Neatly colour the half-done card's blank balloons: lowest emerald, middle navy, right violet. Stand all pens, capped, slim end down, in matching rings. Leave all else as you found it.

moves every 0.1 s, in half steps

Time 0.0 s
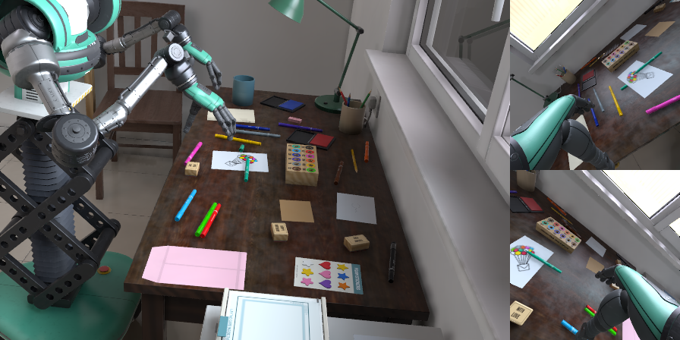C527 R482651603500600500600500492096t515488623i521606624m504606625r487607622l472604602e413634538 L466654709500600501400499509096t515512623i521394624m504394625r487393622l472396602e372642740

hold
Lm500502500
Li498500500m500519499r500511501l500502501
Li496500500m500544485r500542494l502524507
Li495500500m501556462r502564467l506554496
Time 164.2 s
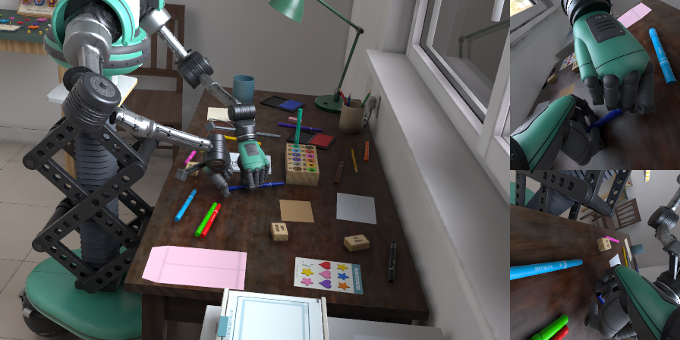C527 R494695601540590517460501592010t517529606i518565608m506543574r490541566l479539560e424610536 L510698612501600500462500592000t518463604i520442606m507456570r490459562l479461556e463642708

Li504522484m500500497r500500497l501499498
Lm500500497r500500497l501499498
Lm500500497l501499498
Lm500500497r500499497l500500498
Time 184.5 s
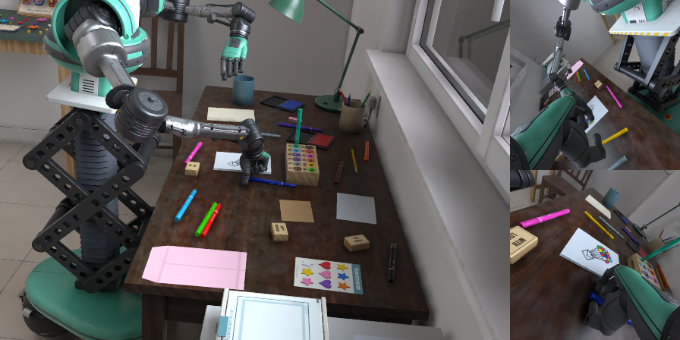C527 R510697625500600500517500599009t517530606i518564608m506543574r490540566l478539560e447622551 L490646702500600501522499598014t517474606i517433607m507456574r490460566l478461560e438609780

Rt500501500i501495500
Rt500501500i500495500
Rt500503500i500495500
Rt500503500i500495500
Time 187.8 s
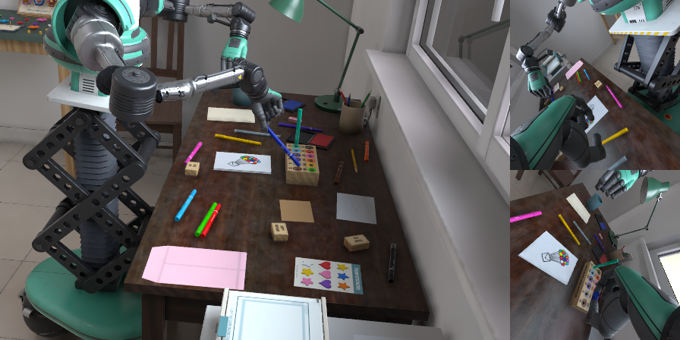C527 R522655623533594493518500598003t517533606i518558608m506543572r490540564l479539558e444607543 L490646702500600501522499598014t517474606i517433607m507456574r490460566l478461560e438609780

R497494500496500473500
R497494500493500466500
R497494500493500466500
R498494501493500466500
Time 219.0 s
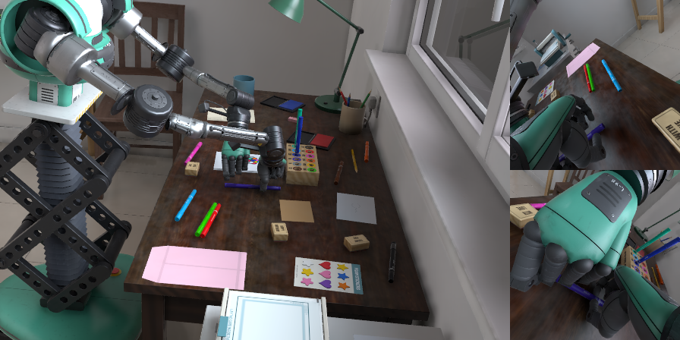C527 R522696613500600500505500600002t518534607i519556609m507545563r490543556l478542551e449623561 L496689613500600500505500600014t517474606i517433607m507456574r490460566l478461560e448636701

hold
hold
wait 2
R499502498
R500506500
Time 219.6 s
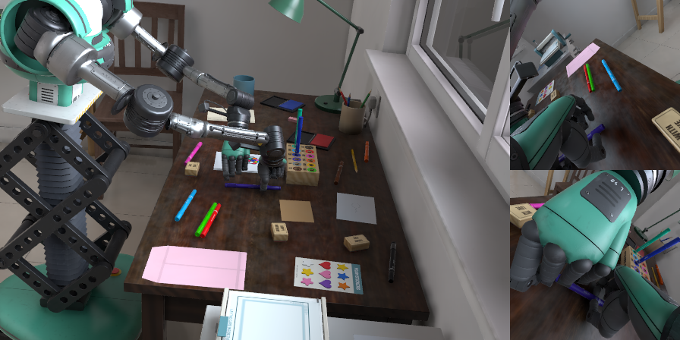C527 R522696613500600500505500600002t518534607i519556609m507545563r490543556l478542551e449623562 L496689613500600500505500600014t517474606i517433607m507456574r490460566l478461560e448636701

R500506500
R498506501
hold
R499504498
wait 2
L504506495500498500500
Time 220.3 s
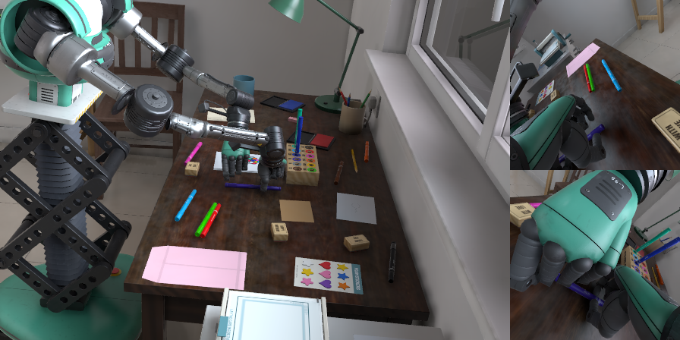C527 R522696613501600501505499600002t518534607i519556608m507545563r490543556l478542551e449624562 L496689613500600500505500600014t517474606i517433607m507456574r490460566l478461560e448636701

L507514490500496500500
L509522489500494500500
L507526490500494500500
L505528494500494500500
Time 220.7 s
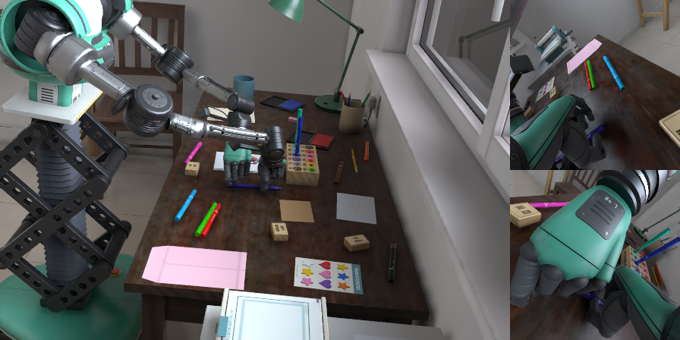C527 R522696613501600501505499600002t518534607i519556608m507545563r490543556l478542551e449624562 L498693611500600500502500600014t517474606i517433607m507456574r490460566l478461560e448637698

L502524496
L502518499
L501512502
L501508502
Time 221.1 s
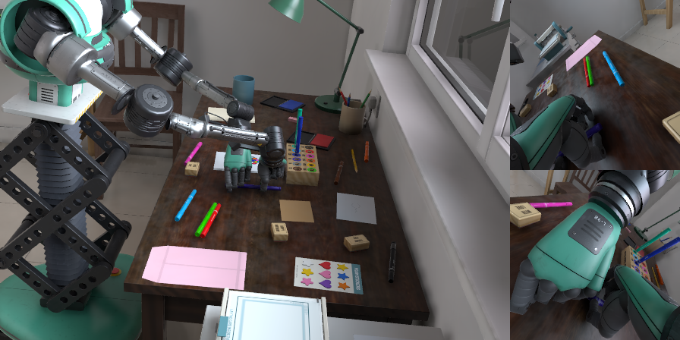C527 R522696613501600501505499600002t518534607i519556608m507545563r490543556l478542551e449624562 L498697611500600500500500600014t517474606i517433607m507456574r490460566l478461560e447638696

L500502500
hold
hold
L500502500i500499501
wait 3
Rt502509496i502490494 Lt501497500i500501501
Li500502500l501500499
Lt501494498i501505498m500500497r500500497l501500498
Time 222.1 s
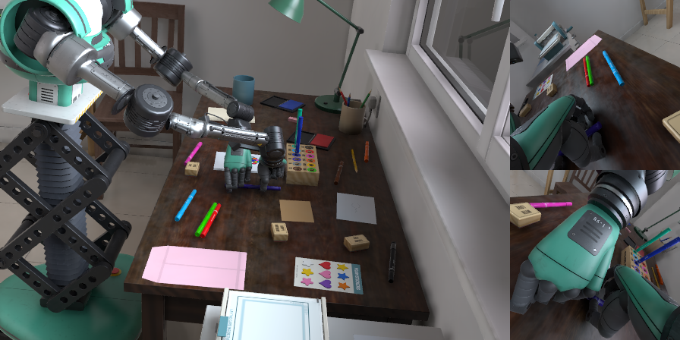C527 R522696613501600501506499600002t518534607i521555608m507545563r490543556l478542551e449624562 L498697611500600500500500600012t517472606i518434607m507456574r490460566l478461560e447638696

Lt501492497i502508497l501500497
Lt500492497i501508497m500500497r500500497
Lt501494498m500500497r500500497l501500497
L502500499t500495499i500504500m500500497r500500497
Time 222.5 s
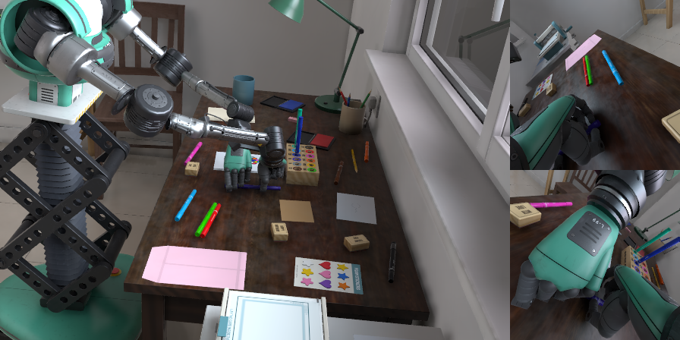C527 R522696613501600501505499600002t518534607i521555608m507545563r490543556l478542551e449624562 L498698611500600500500500600001t518465604i519441605m507456570r490460562l479461556e447638696

Lt500497499i500503500m500500497l500500498
L500502500t500498500i500502501m500500497r500500497l500500498
Lt500499500i500501500m500500497l500500498
Lt500500501i500500501r500499498l500499498
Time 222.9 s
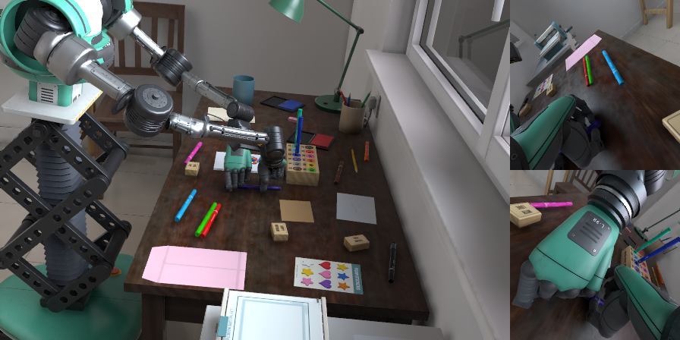C527 R522696613501600501505499600002t518534607i521555608m507545563r490543556l478542551e449623562 L498698611500600500500500600001t518465605i518441606m507456566r490460559l479461554e447638696

Lt500501501i500499501m500499499l500499499
Lm500500501r500498501l500499501
Rt502510495 Lt500501500i500498501m500500503r500499502l500500502
Lm500500504r500500503l500500503
Lt499501500r500500503
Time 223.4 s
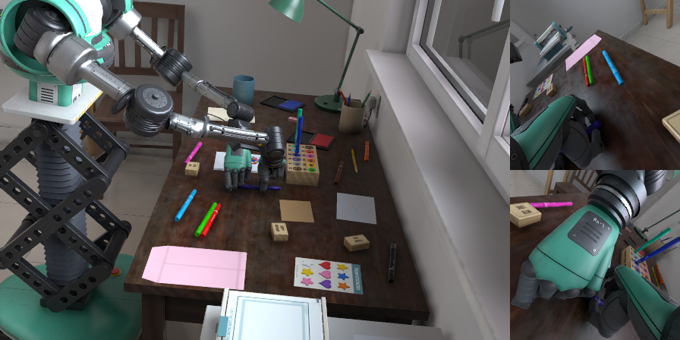C527 R522696613501600501505499600002t518534607i521555608m507545563r490543556l478542551e449624562 L498698611500600500500500600003t518466606i519440606m507456567r490459560l478460554e447638696

Lt499500500i499499501m500500503l501500502
L500502500r500500502
L500500500m500501502l500501502
Lt500497500i500501501
Lt501494498i501504499m500500499r499500499l500500499
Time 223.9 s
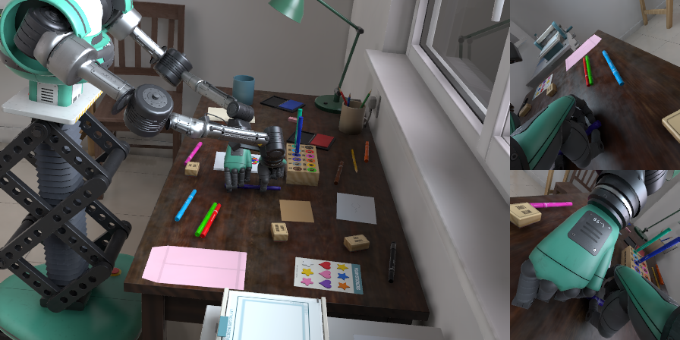C527 R522696613500600501505499600002t518534607i521555608m507545563r490543556l478542551e449624562 L498698611500600500500500600003t517467606i518440606m507457571r491459563l478461557e447638696

L500500500t501491496i501507497m500500497r499500497l501499498
Li501507497
Lt501492496i501507497m500500497r500500497l501499498
Lm500500497r500499497l500500498
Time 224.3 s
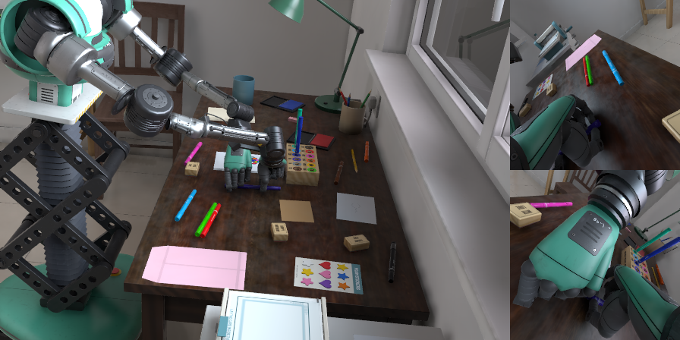C527 R522696613500600501505499600002t518534607i521555608m507545563r490543556l478542551e449624562 L498698611500600500500500600000t518464605i518441606m507457568r490459560l479460555e447638696

Lm500500497l500500498
Lm500500497r500499497l500500498
hold
Rt503516491i500486491r500500501l500500501 Lt501487493i502512494m500499499r500499499l500499499
Rt504524484i502480484m500500501 Lt502480487i504519488l500499499
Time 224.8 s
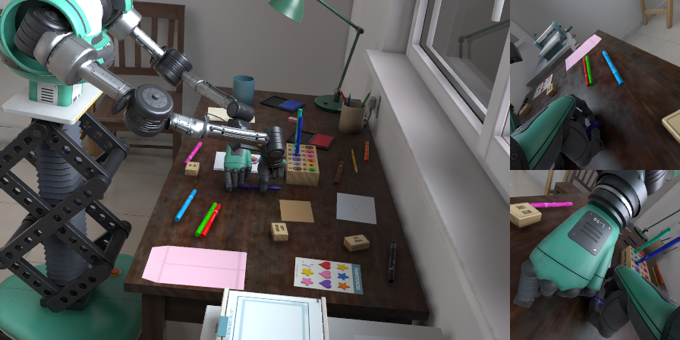C527 R522696613500600501505499600002t518534607i521555608m507545563r490543556l478542551e449624562 L498698611500600500500500600000t518464605i518442606m507456564r490458557l478459552e447638696

Ri503479484 L499500498t502479487m500499499r500499499
Rt505526482i504478484m499500500 L497500500t503478486i504520487
Rm500500499r500500499 L494500499t503479487l500500499
L492500499i504520487
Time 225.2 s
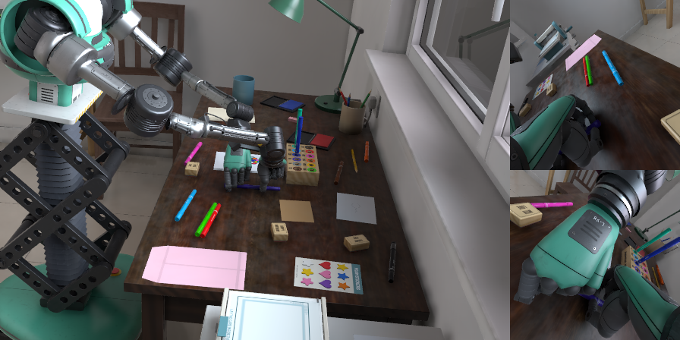C527 R522696613500600500505500600002t519533608i519555608m506545563r490543557l478542551e449623562 L498697611500600500500500600000t518463605i519442606m507455563r490457556l478459551e447638697

L489500498
L485500496500500500500
L482502496
L480502497
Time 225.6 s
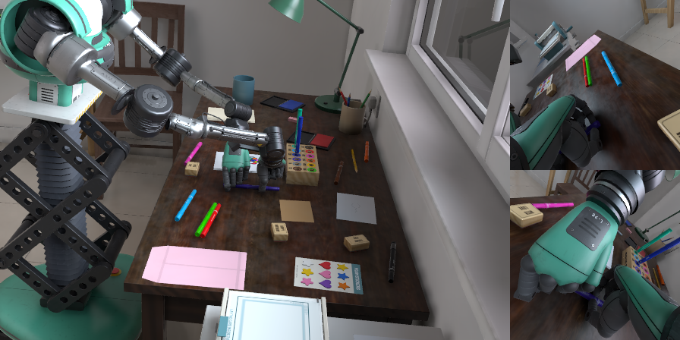C527 R522696613500600500505500600001t520534607i519555608m507545563r490543556l478542551e449624562 L497697611500600500499500600000t516463605i519442607m507455563r490457556l478459551e446638698

L482502496
Rt501524483l500500499
hold
hold
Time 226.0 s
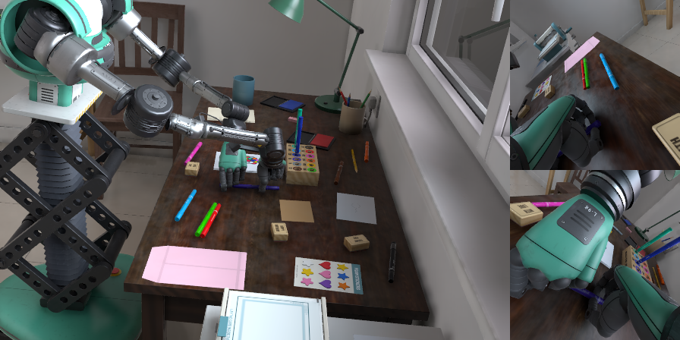C527 R522697613501600500505500600000t520535606i519555609m507545563r490543556l478542551e449624562 L495697611500600500500500600000t518463605i519442607m507455563r490457556l478459551e446639699

hold
Rt501520488i504481486 L488502501t503482490i504517489m500499499
Rt501514492i503486491 L478502501t502485493i503514491
Rt500505497i501495497 L470500502t502487494i503512492
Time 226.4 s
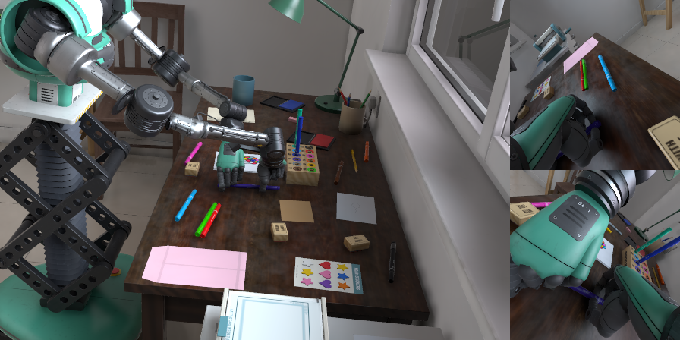C527 R522697613500600501505499600000t520535606i519555609m507545563r490543556l478542551e449624563 L493697611500600500500500600000t518464605i518442607m507455563r490457556l478459551e445640700

Rt500499500i499500500 L462500502t501489495i502511493
Rt500499500i500501500 L458494503i502510494
Rt500498500i500502500 L456484504t501490495
R497496500t500497500i500502499 L460476502t502491496i502509495
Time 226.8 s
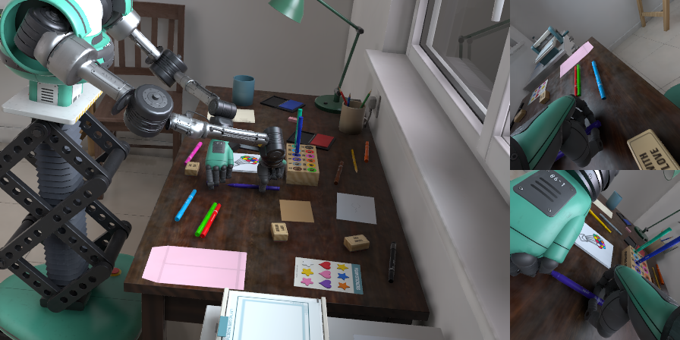C527 R522697613500600501505499600003t521534606i518557610m507545563r490543556l478542551e449624562 L485696611500600500500500600001t517464606i518442607m507454562r490457556l478459551e442641704

R491492501t499494500i499507499m500499502r500499501l500499501 L464474501
R478490501t498490501i499511498m500499505r500499502l501497503 L471474501
R462492502t497494501i499509499m500500506r500498506l500499504 L480478502t501491496
R447494501t498498500m500500506r500499504l501499503 L488486501i501508495
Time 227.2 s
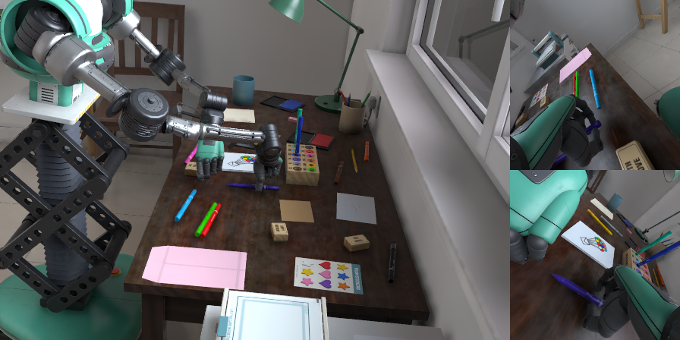C527 R518695613500600500506500600016t519525607i517567608m507544567r490542558l478539553e447625556 L479691612500600500500500600001t518464606i519442607m507454562r490457556l478459551e441641708

R438498503i500501500m499500506r500497505l501500506
R438500503r500498504 Lt501492496
R446500504m500499504
R468500503r500500502
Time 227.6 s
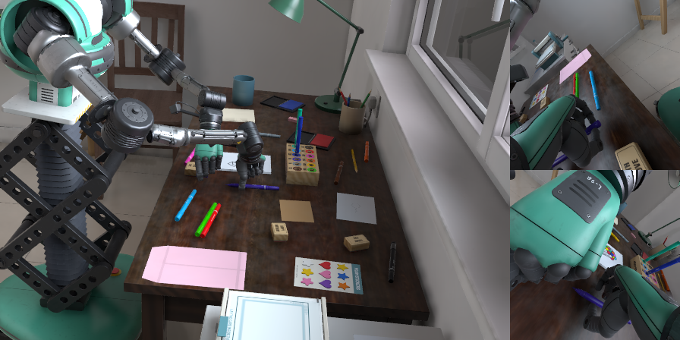C527 R507695614501600500506500600015t518526607i517568608m506544573r490539563l479539558e440627545 L478690612500600500500500600001t517464606i518442607m507454562r490457556l478459551e441641708

R488500501l500500501
Rr500501501
Rr500501501
hold
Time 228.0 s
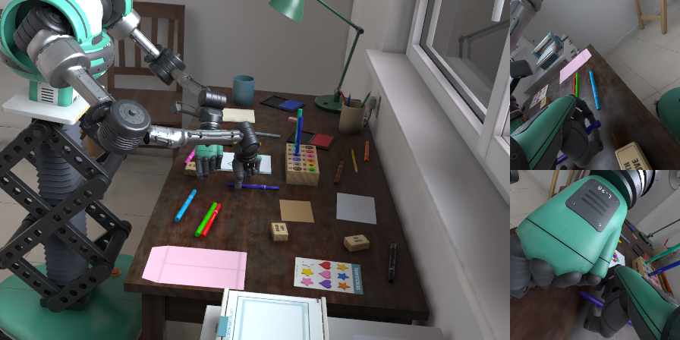C527 R505695614500600501506499600015t518526606i517568608m507543574r490540565l479539560e439627544 L478690612500600500500500600001t517464606i518442607m507454562r490457556l478459551e441641708

hold
R499504498498498501500r500500501
R500508497498494501500
R500508497
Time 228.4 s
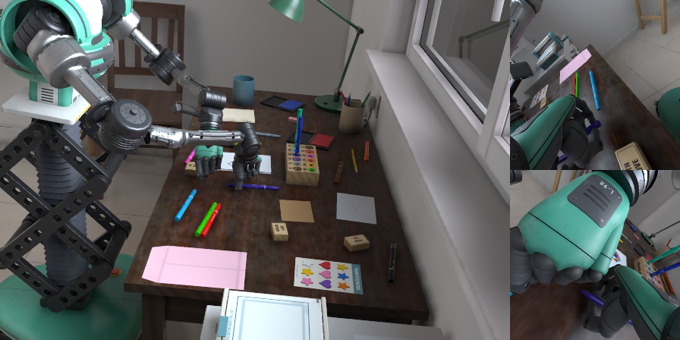C527 R505696613500600500503500600015t518526606i517568608m507543574r490540566l479539560e439627545 L478690612500600500500500600001t517464606i518442607m507454562r490457556l478459551e441641708

R500506500
hold
hold
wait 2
R500502500
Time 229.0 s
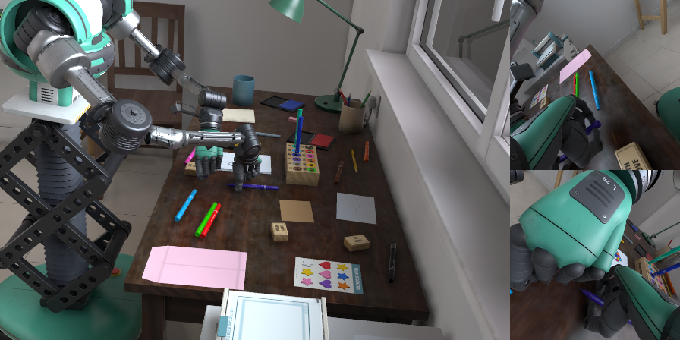C527 R505697613500600500503500600015t518526606i517568608m507543574r490540566l479539560e439627545 L478690612500600500500500600001t517464606i518442607m507454562r490457556l478459551e441641708

hold
R500502500
R500502500t500505500i501495500
hold
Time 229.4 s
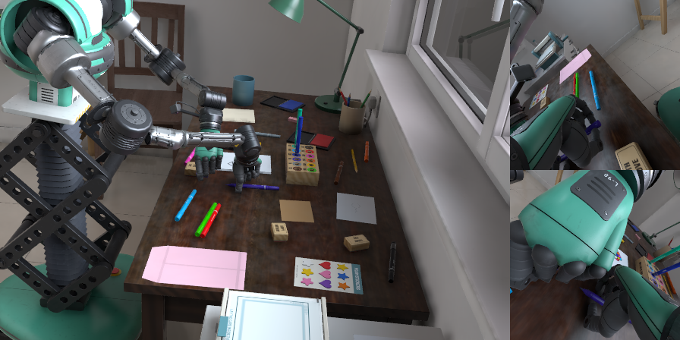C527 R505697613500600500503500600014t518527607i518567608m507543574r490540566l479539560e439628546 L478690612500600500500500600001t517464606i518442607m507454562r490457556l478459551e441641708

Ri500495500
Ri500495500
Rt500501500i500495500
Rt500502500i501495500
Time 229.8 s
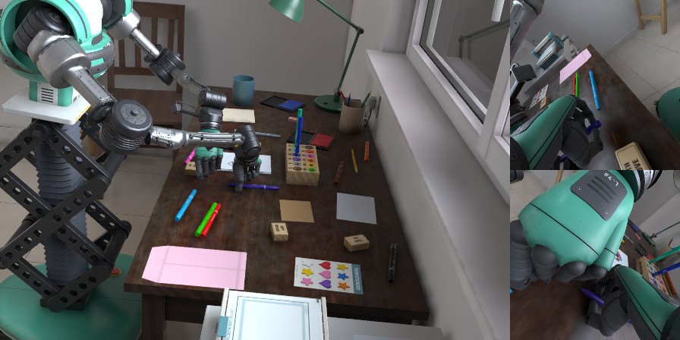C527 R505697613500600500503500600006t518531607i518560608m507543574r490540566l479539560e439628546 L478690612500600500500500600001t517464606i518442607m507454562r490457556l478459551e441641708

Rt500503500i501495500
Rt500504500i501495500
Rt500502500i499500500
Rt501507496i501493496m500500498r500500498l500500499
R499502498t502515490i503486490m500500497r500500497l500500497
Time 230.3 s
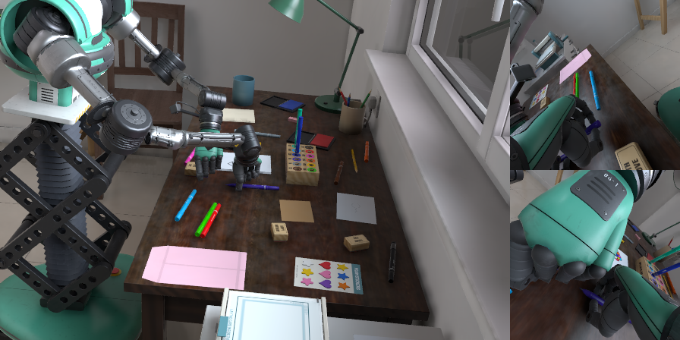C527 R505697613500600500503500600001t518534607i518557608m507543574r490540566l479539560e439628546 L478690612500600500500500600001t517464606i518442607m507454562r490457556l478459551e441641708

Rt503521486i505480485m500500497l501500497
R500502500i504481487m500500497r500500497
Rt502520489i504480486m500500497r500500497l501501498
R500504500m500500497l501500498
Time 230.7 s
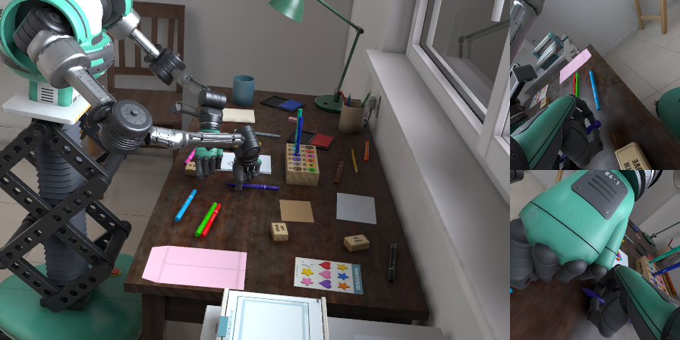C527 R505698613500600500503500600000t518536604i519556607m507543570r490540562l479540556e439628546 L478690612500600500500500600001t517464606i518442607m507454562r490457556l478459551e441641708

Ri504480486m500500497r500500497l500500498
Rt503519489m500500497r500500497l500500498
R498502501
Rm500500497r500501497l500501498
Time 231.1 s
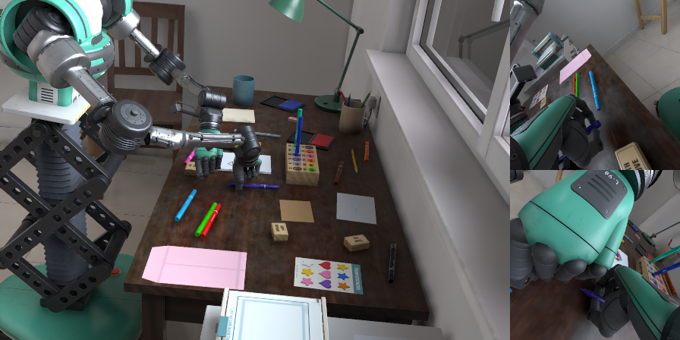C527 R505698613500600500503500600000t517536605i519556607m507543566r491540559l479540554e439628546 L478690612500600500500500600001t517464606i518442607m507454562r490457556l478459551e441641708

hold
hold
Rm500501498r499501499l500501499 L503492510500492500500
L505482524500482500500
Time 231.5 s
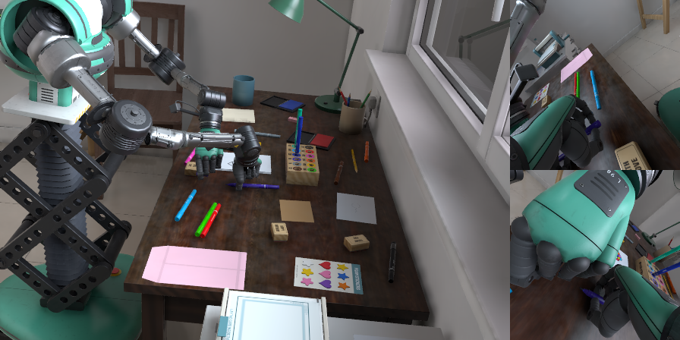C527 R505698613500600500503500600000t518536605i519556607m507544564r490541557l479541552e439628546 L479689613500600501497499600001t517464606i518442607m507454562r490457556l478459551e440641709

L507472544499470498500
R500500500m500501499r500502499l500501499 L510464559497462500500
R500490500 L510464569498460501500
R499480498497500500500 L512462572500460500500
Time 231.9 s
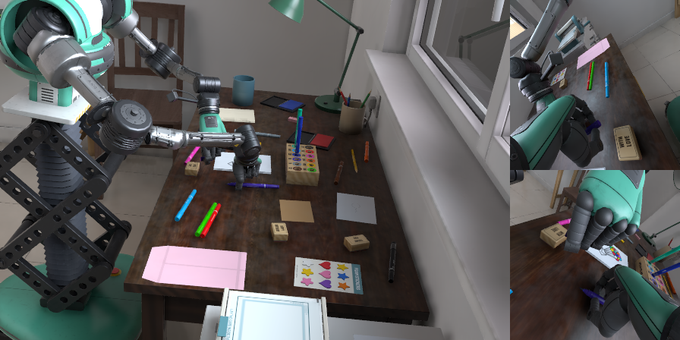C527 R505696613500600500503500600000t518536605i519556607m507545562r490543556l478542551e439628546 L480682625500600500471500596001t517464606i518442607m507454562r490457556l478459551e435640720

R499476498489504495500 L512466572500458500500
R500478497481508491500 L513468574500458500500
R507482510475512486500 L512472575500458500500
R519484523473516480500 L512476575500460500500
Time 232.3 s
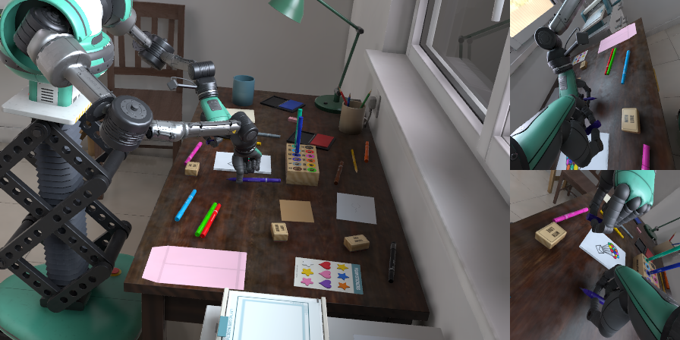C527 R505693613505599489508511599000t518536605i519556607m507545562r490543556l478542551e440624543 L483677639500600500448500585001t517464606i518442607m507454562r490457556l478459551e428637732

R533482546477518475500 L511484571500460500500
R543480560481516470500 L512490568500460500500
R545478573487516468500 L511500563500458500500
R548478581492516464500t503519490i504479485 L511506561500458500500
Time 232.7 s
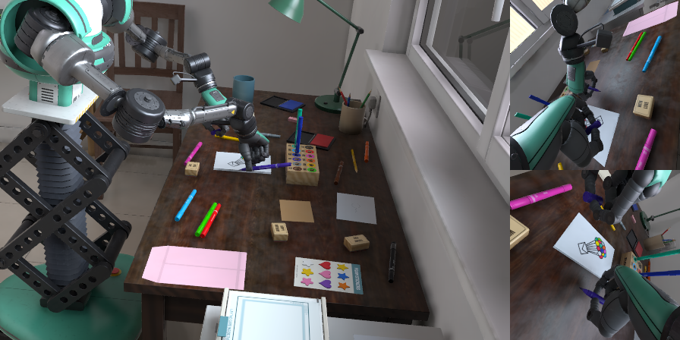C527 R515688626524593473525521594000t518536605i519556607m507545562r490543556l478542551e446622551 L485675654500600500423500564001t517464606i518442607m507454562r490457556l478459551e421633740

R545478583498514462500 L510516552500460500500
R541482581502512462500 L510526545500460500500
R531488574505508462500 L507538537500460500500e478508503
R520492566508506463500 L505546528500460500500e479516495
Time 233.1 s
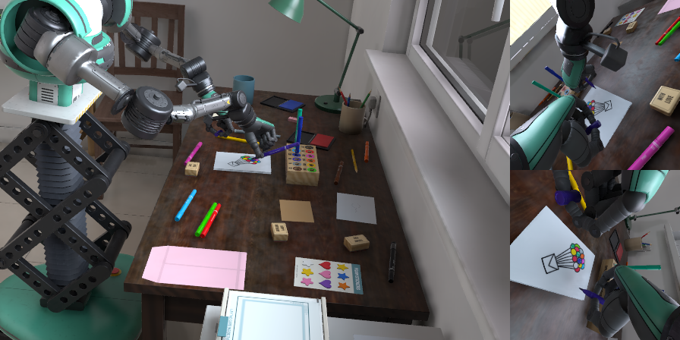C527 R523684642545585472536511592000t517536605i519556608m507545562r490543556l478542551e448625562 L487681663500600500408500539001t517464606i518442607m507454562r490457556l478459551e415633743

R509500550510504469500 L503552518502464499500e482526486
R499510533510502476500 L500552507502470499500
R496520515507502485500 L500542503502482499500
R498520504 L500528500t502492497
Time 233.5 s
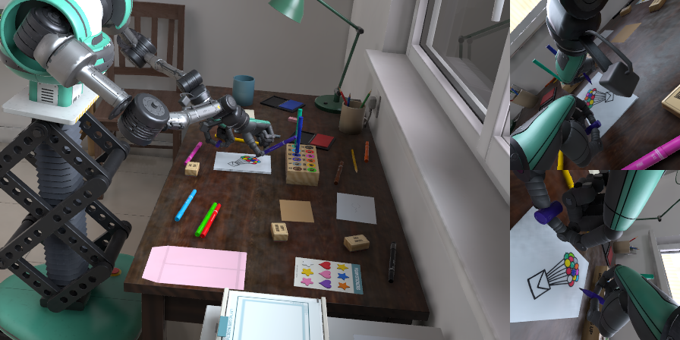C527 R524687648556579475539501592000t517536605i519556608m507545562r490543556l478542551e446630566 L487690665500600501403500522001t517464606i518442607m507454562r490457556l478459551e412638739

R502514499 L500516500
L500506500
hold
hold
hold
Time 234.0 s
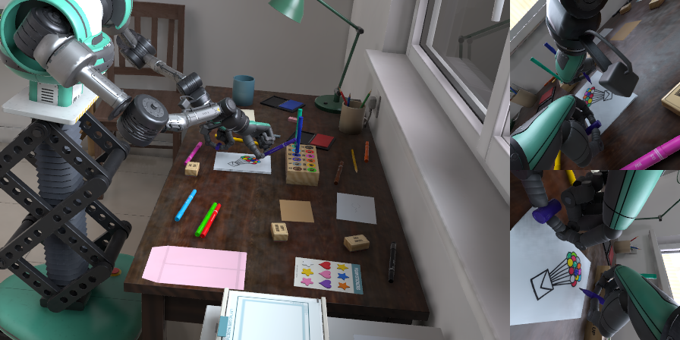C527 R524688648557579475539501592000t517536605i519556608m507545562r490543556l478542551e445631566 L487692665500600501403500522001t518465606i519442607m507454562r490457556l478459551e412639739

L505504507
L509512513
L510518515
Ri505479483 L507520510
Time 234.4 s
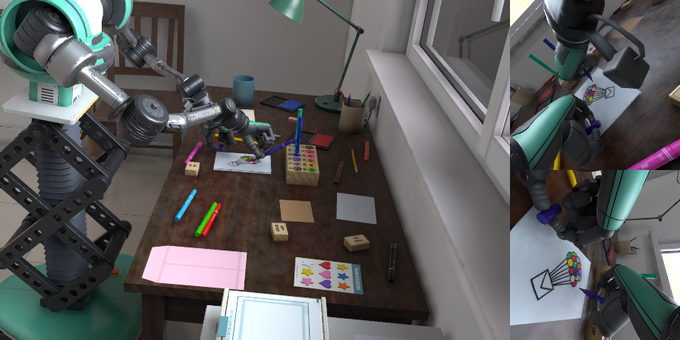C527 R524688648557579475539501592000t517536605i519556608m507545562r490543556l478542551e445631566 L489695668500600501403500522001t518465606i519442607m507454562r490457556l478459551e412639739

L503518505
L501514502
L500508500
hold
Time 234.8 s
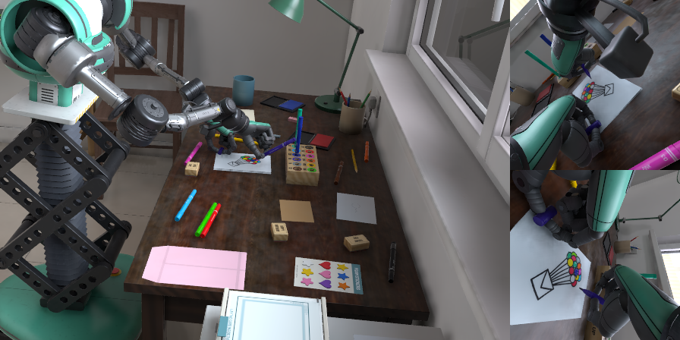C527 R524688648557579475539501592000t517536605i519555607m507545562r490543556l478542551e445631566 L489697668500600501403500522001t518465606i519442607m507454562r490457556l478459551e411639739

L498500501
hold
L500500500
L500504500
L500508500
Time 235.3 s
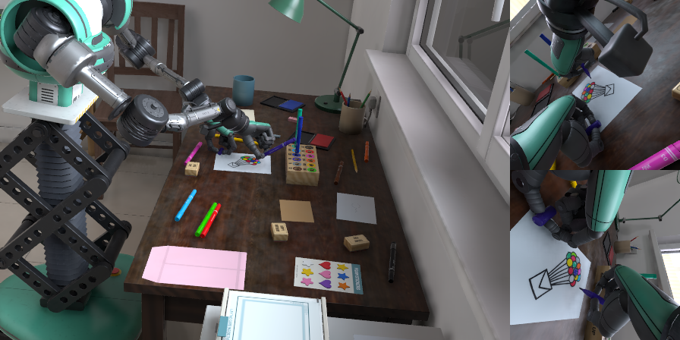C527 R524688648557579475539501592000t517536605i519555607m507545562r490543556l478542551e445631566 L489697668501600501403500522001t518465606i519442607m507454562r490457556l478459551e411639739

L500510500
L500510500
L498510501
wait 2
R490504507e500498500
